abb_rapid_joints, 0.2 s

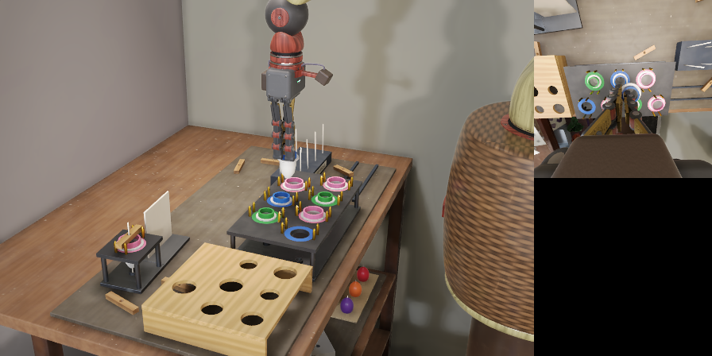R joints -2 13 42 96 0 29 2, 532 17 193, 0 0 -100, 0 -100 0, 3. Torso joints 419. Base. Camera 89 1158 687, 36 -84 -41, -92 -39 0
MoveAbsJ [-2.0,13.1,41.7,95.9,-0.2,29.1,2.1], vmax, fine, tool0;
g_MoveTo 2.7;
Set_torso [419.3];
Set_base [0.0,0.0,0.0];

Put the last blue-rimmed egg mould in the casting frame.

MoveAbsJ [-7.7,10.9,42.9,98.9,0.8,27.2,6.9], vmax, fine, tool0;
g_MoveTo 0.0;
